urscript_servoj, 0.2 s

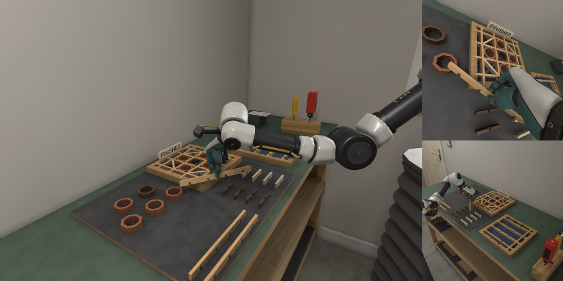R joints 44 -6 60 -31 -88 61, 618 -247 71, -4 10 -99, 50 -86 -11, 3, tips 15 39 125, 20 58 126, 3 56 126, -10 40 66, -21 39 59. Torso joints 396. Base. Camera 567 476 469, 8 -93 -36, -100 -8 -2
servoj([0.7709, -0.1059, 1.0452, -0.5454, -1.5321, 1.0570])
rq_move(247)
set_thumb([0.015, 0.039, 0.125])
set_index([0.020, 0.058, 0.126])
set_middle([0.003, 0.056, 0.126])
set_ring([-0.010, 0.040, 0.066])
set_little([-0.021, 0.039, 0.059])
set_torso([0.396])
set_base([0.000, 0.000, 0.0000])

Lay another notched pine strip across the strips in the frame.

servoj([0.7689, -0.1063, 1.0499, -0.5455, -1.5333, 1.0562])
rq_move(255)
set_thumb([0.016, 0.052, 0.121])
set_index([0.020, 0.051, 0.124])
set_middle([0.003, 0.051, 0.124])
set_little([-0.021, 0.040, 0.059])
set_base([0.014, -0.004, -0.1184])
